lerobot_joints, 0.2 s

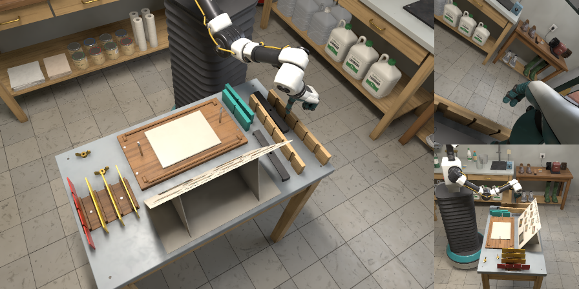R joints 47 3 69 37 -99 -59, 599 -157 109, -1 0 -100, 37 93 0, 68, tips 15 5 124, 24 87 126, 6 89 125, -10 40 66, -22 39 60. Torso joints 391. Base. Camera 903 -916 970, -38 41 -83, 70 71 4
{"j1.pos": 47.2, "j2.pos": 3.0, "j3.pos": 68.7, "j4.pos": 37.1, "j5.pos": -99.2, "j6.pos": -58.9, "grip.pos": 71, "thumb_x.pos": 15.2, "thumb_y.pos": 4.7, "thumb_z.pos": 124.3, "index_x.pos": 23.6, "index_y.pos": 86.7, "index_z.pos": 125.6, "middle_x.pos": 6.0, "middle_y.pos": 89.4, "middle_z.pos": 125.4, "ring_x.pos": -10.0, "ring_y.pos": 39.8, "ring_z.pos": 66.1, "little_x.pos": -21.5, "little_y.pos": 38.9, "little_z.pos": 59.7, "t1.pos": 391.4, "forward.pos": 0.0, "left.pos": 0.0, "turn_left.pos": 0.0}

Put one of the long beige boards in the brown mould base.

{"j1.pos": 53.6, "j2.pos": 3.5, "j3.pos": 53.2, "j4.pos": 38.3, "j5.pos": -95.2, "j6.pos": -69.7, "grip.pos": 49, "thumb_x.pos": 15.2, "thumb_y.pos": 17.7, "thumb_z.pos": 124.3, "index_x.pos": 23.6, "index_y.pos": 75.7, "index_z.pos": 125.6, "middle_x.pos": 6.0, "middle_y.pos": 77.4, "middle_z.pos": 125.4, "ring_x.pos": -10.1, "ring_y.pos": 40.0, "ring_z.pos": 66.8, "little_x.pos": -21.3, "little_y.pos": 38.9, "little_z.pos": 59.5, "t1.pos": 391.4, "forward.pos": 0.0, "left.pos": 0.2, "turn_left.pos": 0.0}
